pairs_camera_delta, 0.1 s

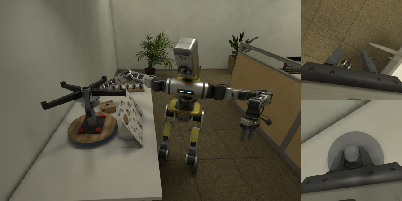R -586 1 1578, -68 48 56, 33 -47 82, 42. L 554 220 948, -9 97 25, -90 3 -43, 52. Base. Camera 839, 1 -86 -51

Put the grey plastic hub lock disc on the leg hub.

R: position x=+0 y=-15 z=-9 grip=-10 | base forward=+0 left=+0 turn_left=+0.0
